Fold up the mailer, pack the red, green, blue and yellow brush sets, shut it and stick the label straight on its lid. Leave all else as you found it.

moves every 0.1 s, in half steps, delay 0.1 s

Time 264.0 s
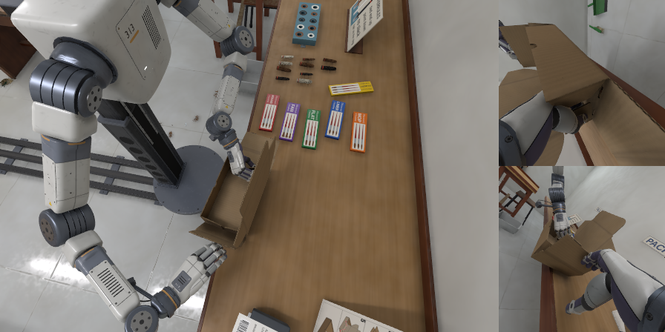C565 R465694264540586531548452573088t515496625i521598626m504599625r487599622l472599605e379658284 L500712343582556490524481595000t515456622i519444625m504445624r488449621l473446609e483661449

R514484547494502497500t500509501i500496501m500497500l500499500e474508522
R519478568491504496500t500513501i500494501m500496500e464512530
R520476574491504496500t500515501i500492501m500496500r500497500l500498501e466512534
R525486574492504491500t501520499i500489500m500494499e477518539
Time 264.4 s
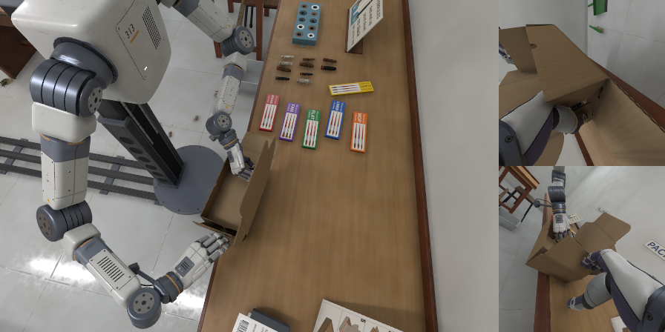C565 R468691273543587526548454575072t515506626i521592627m504595626r487598622l472597606e375660287 L500712343582556490524481595000t515456622i519444625m504445624r488449621l473447609e483661449

R530496571492504486500t501513499i500493500m500495500r500495500l500496502
R535512568491502484500t501510498i500494499m500494500 Lt503475487r499500500l500499500
R536526560492500486500t499487499i500504499r500492500l500493502
R530530547494500490500t499482500i500510499m500501500r500497500l500497501
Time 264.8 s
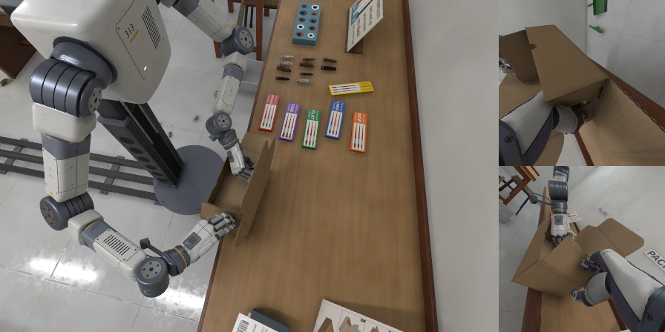C565 R474691286550584520546455577046t516522625i521579626m504588625r487592622l472594608e372664295 L500712343582556490524481595000t515456622i519444625m504445624r488448621l473446609e483661448

R522524529496500493500t499491500i501507499m500496500r500492500l500496501 Lr501502499l500501500
R516518519t500496500i501507499m500499500r500498500l500499501
R513516513498500497500t500501500i501500500m500497500r500497500l500496501
R513518513498500497500t500502500i500497501r500498500
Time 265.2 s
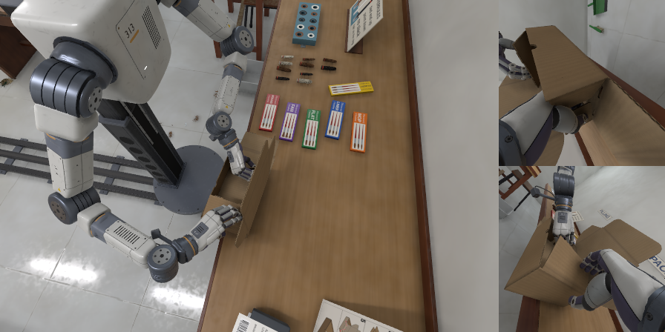C565 R478695292554582518544454578062t515509625i521587625m504585625r487586622l472589609e373667300 L500712343582556490524481595000t515456622i519444625m504445624r488449621l473447609e483661449

R512518512498500497500t501510499i500492500m500497499r500499500l500498500
R512528512488496503500t501515499i500490500m500496500
R513540511477490509500t500498500i500501500m500501500
R510534508478490510500t500494500i500502500m500502500
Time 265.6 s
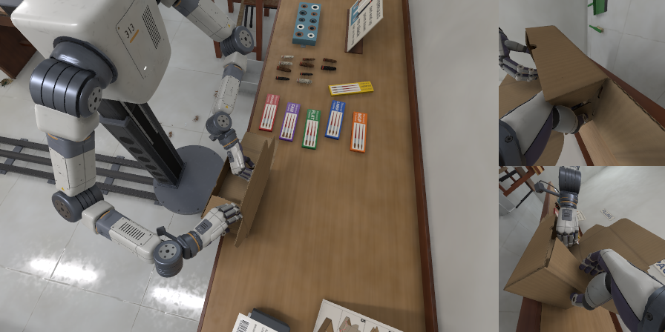C565 R480699294554583515542458581051t514515624i521581625m504582625r488584622l472586609e374669302 L500712343582556490524481595000t515456622i519444625m504445624r488449621l473447609e483661448

R509522507t501493500i500504500m500502500
Rt501496500
Rt501498500
R499500498t500501500
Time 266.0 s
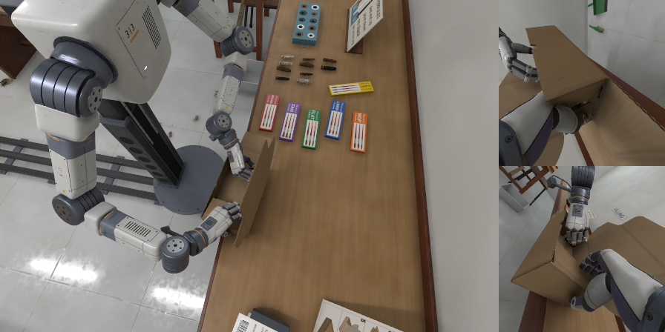C565 R481702295550586511541466585061t515508624i521585625m504584625r488585622l472586609e376668300 L500712343582556490524481595000t515456622i519444625m504445624r488449621l473447609e483661449

R502504499497498502500i500499500r500495500l500495500
R504514500485496506500t500508500i500495500m500498500
R509522499477494511500
R509526499472492512500t500507500i500495500m500497500r500497500l500498500
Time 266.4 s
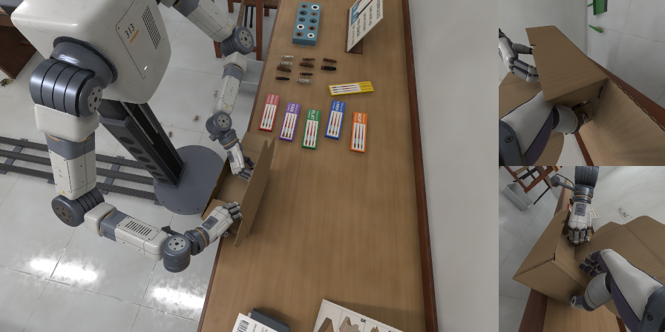C565 R481704295548587506540472587057t515511625i521583625m504583625r488580622l472582609e376668299 L500712343582556490524481595000t515456622i519444625m504445624r488449621l473447609e483661448

R507524500475494513500t500506500i500495500m500497500r500497500l500497500
R506520499477496509500t501506499i500496500m500497500r500496500l500496500
R503516498482496508500t501506499i500496500m500496500r500496500l500496500 Lr499500500l500499500
R502514496485496506500t501507499i500496500r500496500l500497500
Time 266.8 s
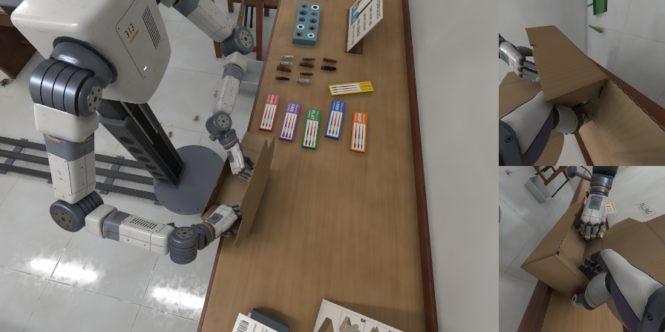C565 R481708294542591494538489592048t515516624i521578625m504580625r488576622l472578609e378666295 L500712343582556490524481595000t515456622i519444625m504445624r488449621l473447609e483661448

R501512495485498506500t501508500i500496500m500496500r500497500l500497500
R502514496485498506500t501508500i500495500m500496500r500497500
R501514497485498506500t501509499i500494499m500496499r500497500l500497500 Li500522489r500499501
R501514497485498506500t500510498i500493499m500496499r500497500l500496500
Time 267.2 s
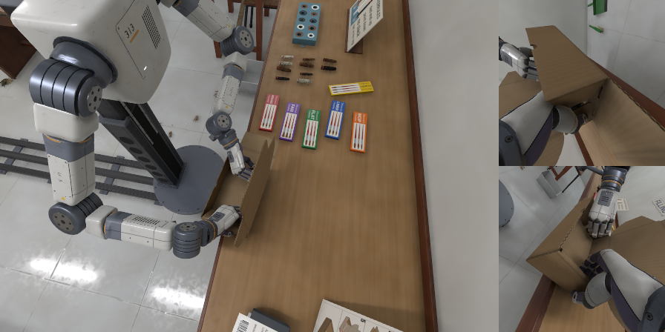C565 R481709293538591485537500593039t515521624i520574625m504575625r488572622l472574609e378665293 L500712343582556490524481595000t515456622i519443625m504445624r487449621l473446609e483661448

R501512497489498504500t501511498i500494499m500496499r500497500 Lr501502499
R502510496t501511498i500494500m500496500r500497500l500497500 Li497520491r501501499
Rt501512498i500495500m500497500 Lt499476488i497518492m501505497
R503508498t501513498i500494500m500497500r500498500l500498500 Lt500475487i497518491r500501499
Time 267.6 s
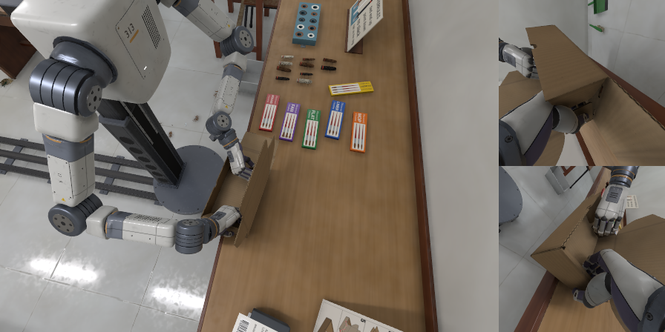C565 R481711292536591479536507593028t515526623i520568624m504570624r488568622l472570609e379665292 L500711343583555490524481595000t517457622i523444625m504445624r488449621l473446609e483662449

R504508500503500501500t502514497i500494499m500496500r500497500l500497500 Lr500503499
R504510500t502515496i500493498m500496499r500497500l500497500 L500510500i494516493m500502499r500502499
R504510500t502516496i500491498m500496499r500497500l500497500
R503510498t502518495i500491498
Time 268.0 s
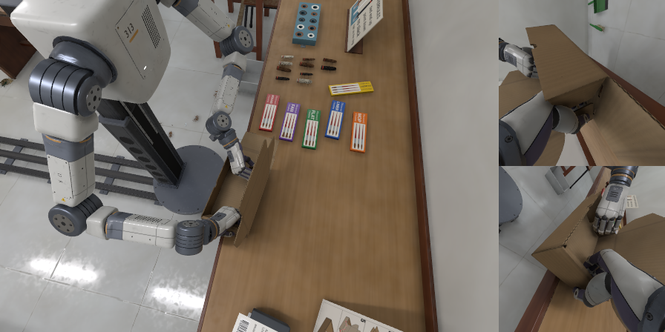C565 R481711291536591480536506593023t515528623i520567625m504566624r488565622l472567609e379665291 L500711343583555490524482595000t517458623i524444625m505447623r488450620l473446609e483662449

R503512498506500499500t502518495i500490498m500497500 Li497520490
R503512494518500494500t502519494i500489497m500496499r500499500l500499500
R502510492525500492500t502520494i500488497
R501510490531500489500t503521494i500487497 Li495518491m500502499
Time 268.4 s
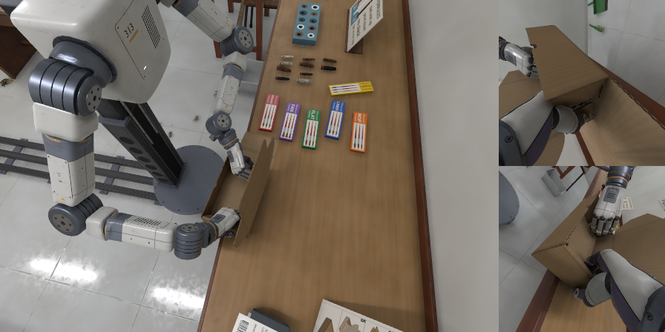C565 R481711291538591486536500593021t514529623i521566625m504566624r488564622l472566609e379665292 L500711343583555490524481595000t517458623i525444625m504447623r488450620l473446609e483661448

R501508490531500489500i499487496m500495498r500495498
R501508490531500489500t504520494i499486496m500494498
R504508491526500489500 Li497520491
R504506495518500492500t505519493i500486495m501492497r501493498
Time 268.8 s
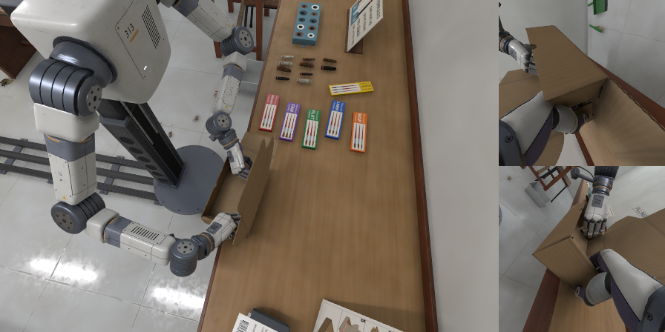C565 R481711290545589503535480592017t513533622i521565625m504566624r487565622l472565609e379666293 L500712343582556490524481595000t517457623i522444625m504446623r488450620l473446609e483661448

Rt505519493i500487495r501492497l500497499 Li499521489
Rt506518494 Li503523488m500502499
Rt506518494
Rt506519493l501496500 Li499521490
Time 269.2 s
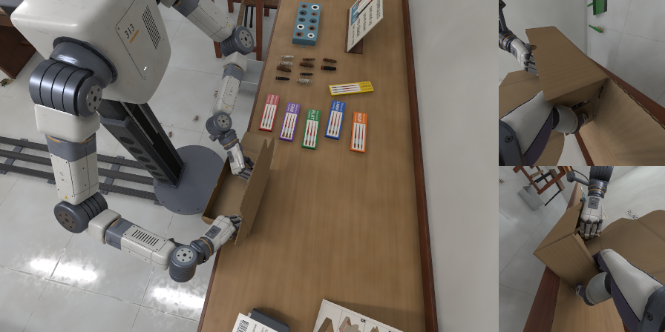C565 R481712289547588507534475591009t514536621i521559623m505561623r488563621l472565609e380667294 L500712343583556490524481595000t516457622i521444625m504446623r488450620l473446609e483661448

Rt506523491i499490497m500493498
Rl500496499
Rr500494498l500495499 Li501522489m500501500
Ri500491497
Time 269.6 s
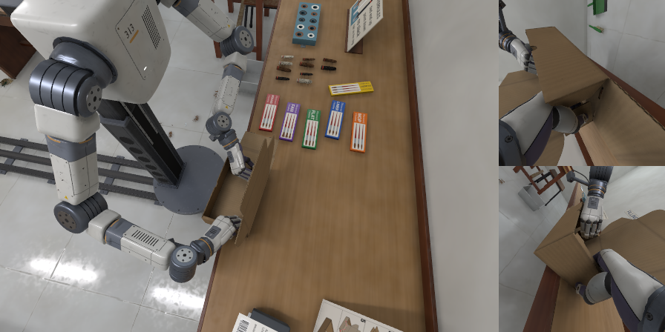C565 R481711289547588507534475591005t514538621i520556623m505559623r488561621l472565609e380667294 L500712343582556490524481595000t515457622i518444625m504446623r488450620l473446609e483661448

Rt506522491i500492497
hold
Rl500495499
R506506503503500501500r501494498
R516506500503494501500 L502506503501494497500
R530506499503486501500 L500506504501488497500e490508492
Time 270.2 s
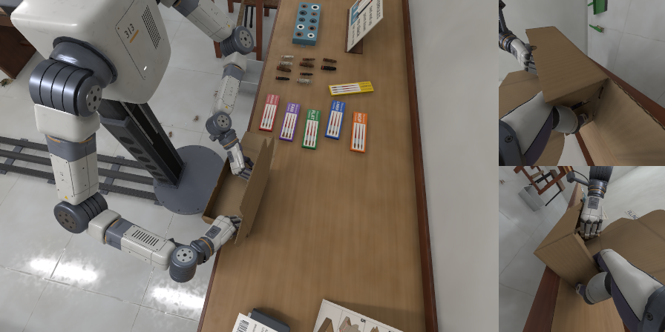C565 R481711289546588507533475591005t514537622i521556623m505558623r488561621l472565609e381667294 L500712343583555490524481595000t516457622i521444625m504446624r488450620l473446609e483661448

R539506495503482501500t506522491l500495499 L500506504501486497500
R538506494503484501500 L500506504501488497500
L501506502501492497500
R513506499503498498500
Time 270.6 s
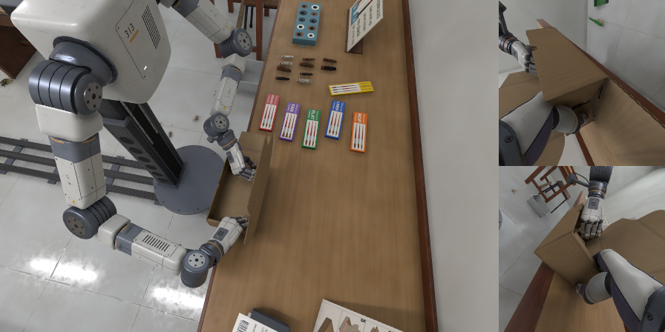C565 R486711289545589512524475594004t515538622i521556623m505559623r488561621l473564609e389666290 L500712344583555497516481597000t516457622i521444625m504446624r488450620l473446609e481663447

hold
Rm500495498
R502502499500500500500t506521492
hold
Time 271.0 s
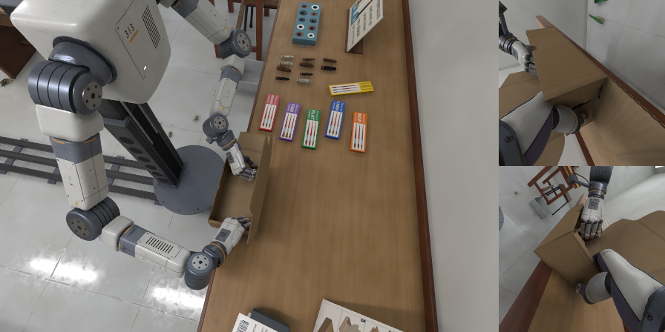C565 R487711289545588513522475594004t515538622i521556623m505559623r488561621l473564609e391666289 L500712344583555498515481597000t516457622i521444625m504446624r488450620l473446609e481663447

hold
Rr500493497l500494499
hold
R502502499500500500500
Lt501474486m500500501
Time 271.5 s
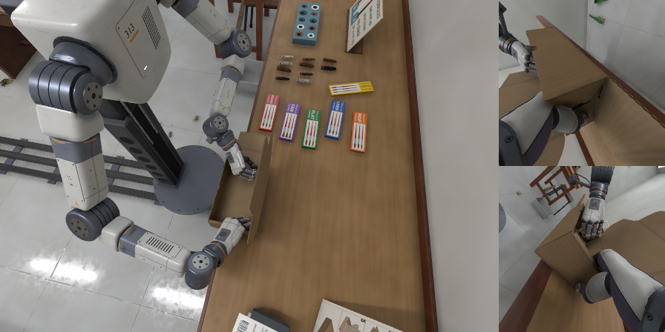C565 R487711289544589512521476595004t515538622i521557623m504559623r487561621l472564609e391666289 L500712344583555498515481597000t516457622i521444625m504446624r488450620l473446609e481663447

hold
Rm500494497
hold
R503504501503506498500
R504506502503508498500t505517493i499492497m500495498r501494498
R504506502501508497500t505515494i499494497
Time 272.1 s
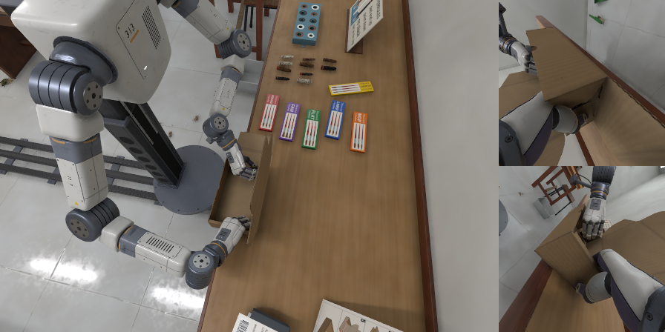C565 R487711289544589512520478595004t515538622i521557623m504559623r487560621l472564609e391666289 L501712344583555498515481597000t516457622i521444625m504445625r488450620l473446609e481663447

R504506502499504498500t505511497i500496499m500497499r501496498l501496499
R504506502497504499500t504507498i500499500m500499499r500495498l501495499
R502504503496504493500t503505499i500501501m500499500r500496498
R500504504492506482500t503504499i500502500m499500500l500496499
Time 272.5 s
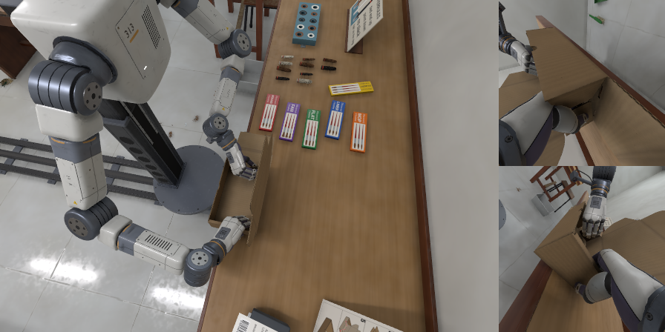C565 R487711289545589509523479595006t515537622i521557624m504559623r488560621l473563609e389666289 L501712344583555498515481597000t516457622i521444625m504445625r488450620l473446609e481663447

R500504504487508470500t502504499i500502500r500497499
R498502504484508465500t502504499i500499499m500501500r500498499l500497499 Lt500475487i499521489m501505496r500499501
R498504504483506468500t500509497r500500501l500499500
R499512503491504480500t500511496i500497499 Lm500503498r500501500
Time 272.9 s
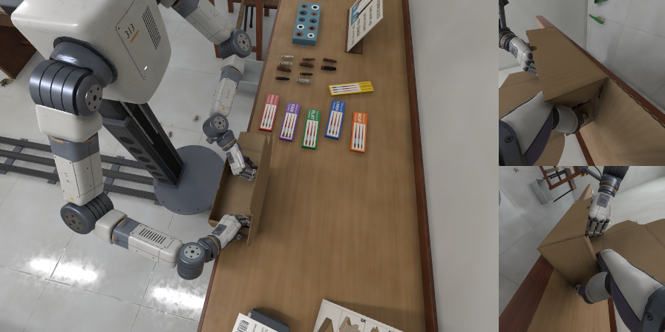C565 R488711289558581500523484596008t516535623i521558624m503559623r488560621l473562609e383668295 L501712344583555498515481597000t516457622i521444625m504446624r488450620l473446609e481663447

R501520502t500512496i500497499m500499500r500499500
R501526502t501512496i500496499r500497499
R501530502t502513496i500495499m500498500l501498500 Lr500499500
R501530502t502514496
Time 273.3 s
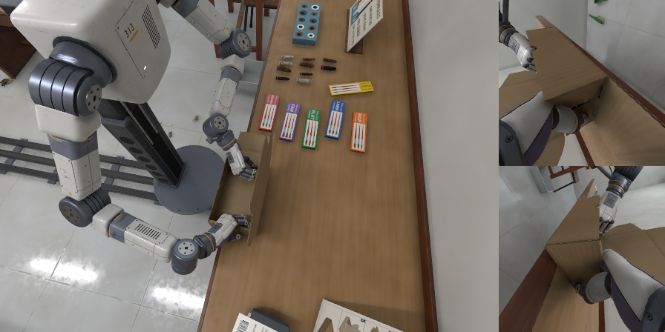C565 R488712289565576495524486596006t515537622i521556623m504559623r487561621l472563609e380669299 L500712344583555498515481597000t516457622i521443625m504446624r488450621l473446609e481663447

Rt503513496i500496499
Rt503511497i500497499r501498499 Lm500502499r500502499
Rt503509498i500498500m500499500
Rt503507498i500499500
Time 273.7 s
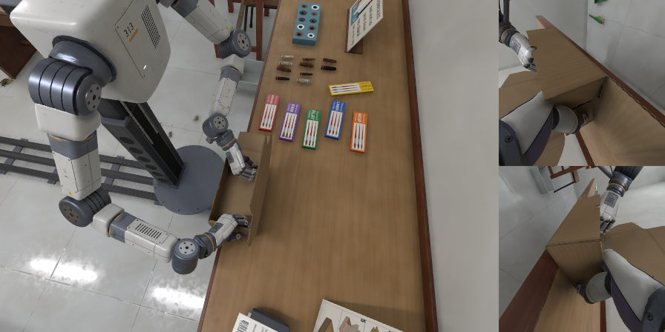C565 R487713289564577495524486596005t513537622i521556623m504559624r487560621l472563610e381669298 L500712344583555498515481597000t516457622i521443625m504446624r488449621l473446609e481663447

R503526501t503506498i499500500m501500500r500499500 Li499522489r500500501
Rt503504499i500501500m500501500
Rt503503499 Lr500499500
R503524501500500496500i500501500 Lt500487494i500511495m500501499
Rt503505499 L501502497t501500500i501500500m500501500r500500499
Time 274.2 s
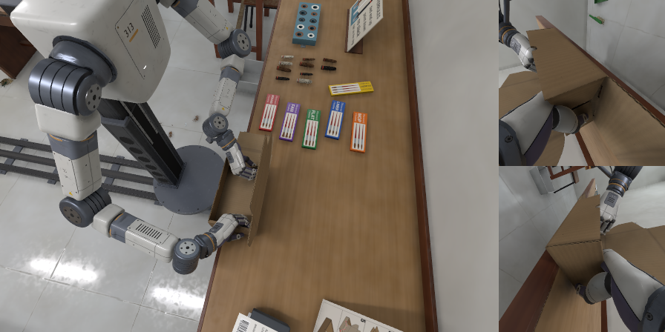C565 R487713289563577495524486596008t513536623i521557624m504560624r488560621l472562610e381669298 L500712344583555498515481597000t516457622i520443625m504446624r487449621l473446609e481663447

Rt503507498i500499499 L501500497t500502500i500498500m500498500r500499500l500498500
Rt503509498i500498499m500499500 L501498497i500499500
L503496498t499501500i500499500m500498500r500498500l500497500
Rt503510498i500498500m500498500 L503494498t499501500i500498500m500498500r500497500
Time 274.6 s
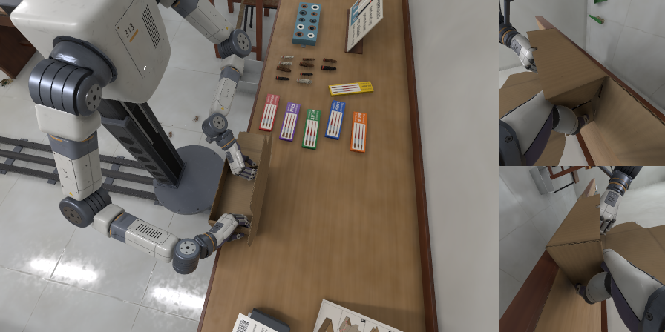C565 R488713289563577495524486596007t513536623i521557623m504559624r488560622l472562610e381669298 L500711344584555498515481597002t517459623i520441625m504444624r487449621l473444609e481663447

L502488499496498505500t499507501i500496500m500495501r500491500l500493500
Rt503508498 L497476502488492519500t499510501i500497500m500495501r500491501l500493500
Rt503505498i500499500 L494468506482488529500t499512501i501497500m500494501r500490501l500492500
Rt502503499i500501500m500501500 L495466508480486533500t499506501l500495500
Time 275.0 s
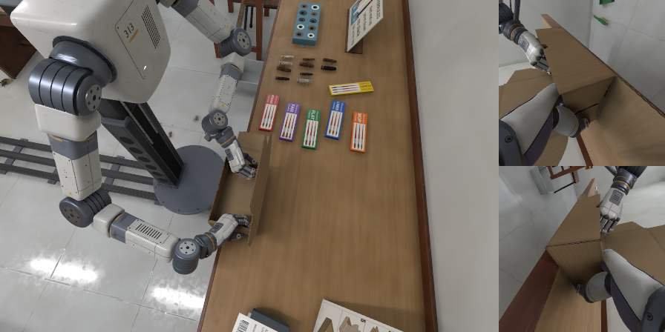C565 R487713289563577495524486596006t513536623i521556624m504559624r488561622l472562610e381669298 L499708345580560498513487598014t516467624i520438625m504439625r487440621l473437609e481663448

Rt502501500i500502501 L495468508480486533500t500504500i500496500m500495500r500495500l500495500
R502524499t502500500 L496468509481484534500r500497500
Rt502501500 L493466509483482533500t500503500i500496500m500496500r500496500l500496500
L492466507484478532500
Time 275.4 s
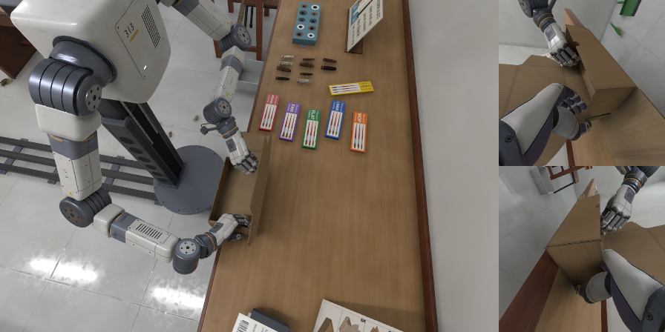C565 R488713289563577495524486596009t514535623i521558625m504560624r488560622l472562610e381669298 L497702347565576496504502600024t515473624i521434625m504434625r487433621l473431609e481663454

L489466502487476529500t500504500i500496500m500496500r500496500l500496500
L491464501487472529500t500503500e491508493
L489464502488472528500t500504500i500496500m500495500r500496500l500495500e489508493
L489468504488472528500t500503500e484512496
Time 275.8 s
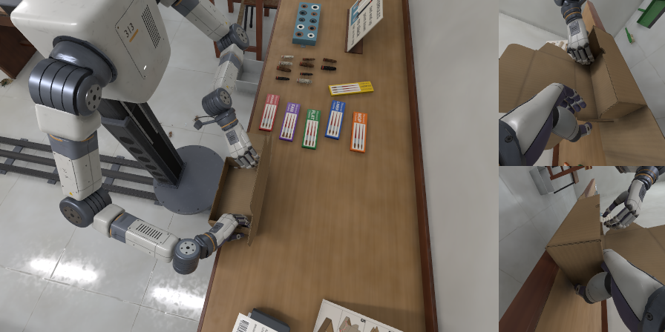C565 R487713289563577495524486596010t514534623i521559625m504560624r488560622l472562610e381669298 L494695348549587497486511598033t515477624i521429625m504429625r487429621l473427609e479665455

L484476509485474523500t500505500i500495500m500495500r500495500l500495500e473520502
Rt501501500 L482486513485474514500e467524510
L478496518483476507500t500505500i500495500m500496500r500495500l500495500
L478500518485478502500t500504500m500497500l500497500
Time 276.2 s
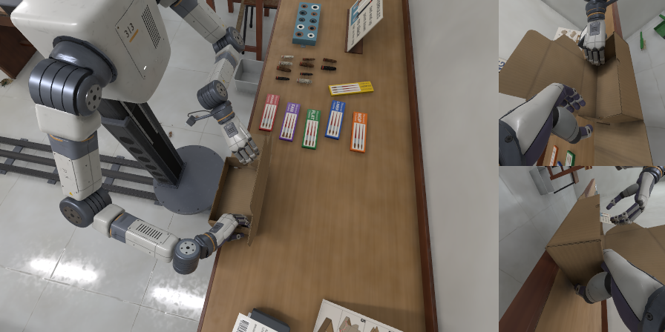C565 R487713289563577495524486596010t514534624i521559625m504560624r488560622l472562610e381669298 L490691351538592496468518593043t515482624i521424625m504424625r487424621l473422609e474668455

L476506519484478500500t500505500i500495500m500495500r500495500l500496500
L473506518486480499500t500504500l500497500
L473508518486480499500t500505500i500495500m500495500r500495500l500497500
Rt501501500 L474506520485480497500l500497500
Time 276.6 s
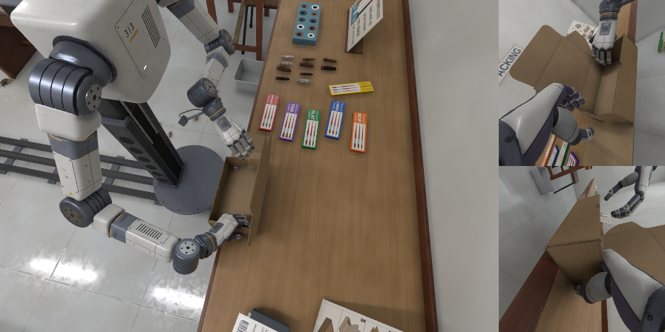C565 R487713289563577495524486596010t514534624i521559625m504560624r488560622l472562610e381669298 L485691355538592491455527585053t515487624i521419625m504419625r487418621l472417609e465673459

L474506520485478497500t500505500i500495500m500495500r500495500l500495500
L474504520485480497500
Rm500500501 L476506519486480499500t500506500i500495500m500495500r500495500l500495499
Rt501500500i500501500 L474508520484480500500
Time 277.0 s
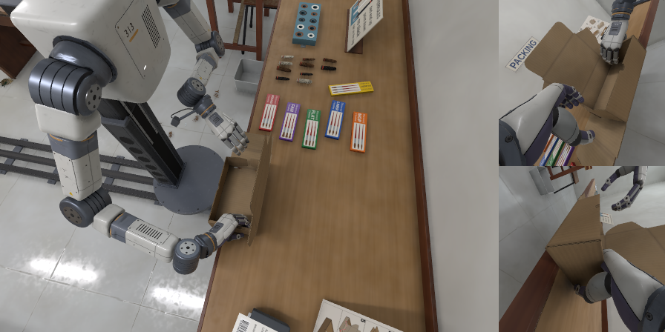C565 R487713289563577495524486596010t514534624i521559625m504560624r488560621l472562610e381669298 L479691359541590487445537575064t514492624i521414625m504414625r487413621l472411609e454677464

L473506518484478500500t501506500i500495500m500495500r500495500l500497499e450510518
L473506518485478497500
Rr499500500 L476506519485480497500t500505500i500495500m500495500r500495500l500496499
L474508520486480499500
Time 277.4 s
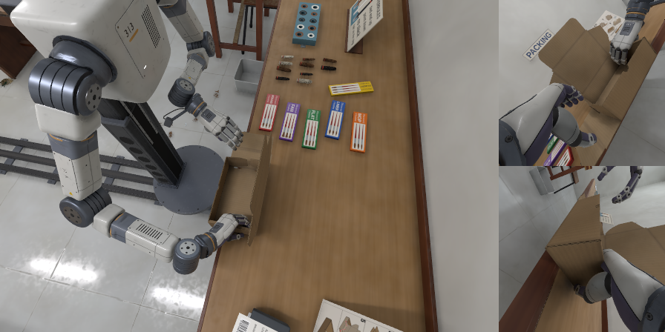C565 R488713289563577495524486596011t514534624i521559625m504560625r488560621l472562610e381669298 L474692363544588483435545562075t515498624i521408625m504408625r487408622l472408608e444679467

L474508520486480499500t500505500i500495500m500495500r500495500l500495498
Rt501500500r501500500 L474508520486480499500
L475510521485480497500t500505500i500495500m500495500r500495500l500496498
L475514524485480497500
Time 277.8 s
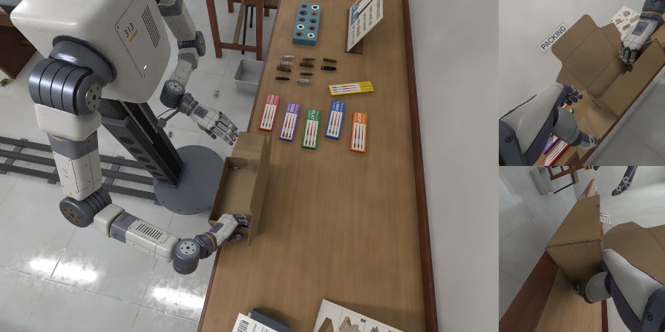C565 R487713289563578496524486596011t515533624i521559625m504560625r487561622l472562610e381669298 L469693368547586480428551548086t515504624i521403625m504403625r487402622l472402606e435679471

L475528533487482498500t500504500i500496500m500495500r500495500l500496498
L477544544490486499500e476488542
L481564555492490498500t500503499i500497499m501496500r500496500l499496498e489482555
Ri500501500m500501500r500501500l500501500 L484578563e497476562
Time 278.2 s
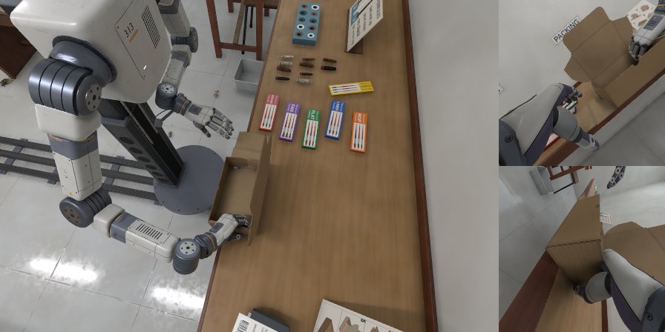C565 R487713289563578496524486596011t515533624i521559625m504560625r488561622l472562610e381669298 L464699375551583478425556535096t515509624i521398625m504398625r487397622l472399604e427678476

Rm501500500r499500500l500499500 L485590569499498498500t500503499i500497499m500497500r500497500l500497498e499472561
Ri500500501 L484594572501500497500l500498499e500472556
Rt500502500i500499500l500501500 L490576557
L497542530m500499500
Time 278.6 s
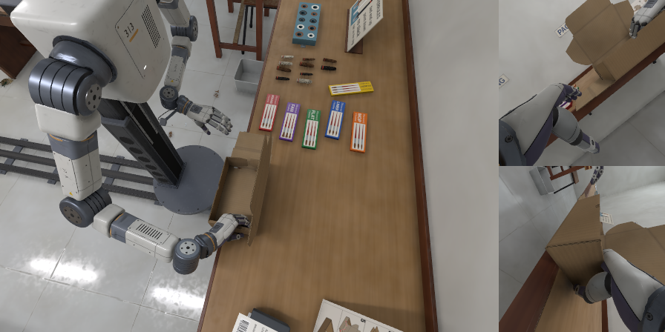C565 R487713289563578495524486596012t515533624i521560625m505560625r487561622l472562610e381669298 L460716389553581477425558533096t515512623i521394624m504394625r487393622l472397603e427673488

Rm499499500l500498499 L501514506500500500500
Rt500501500l500499500
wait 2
Rl500499500 L503500498
Rt500500499r501500500
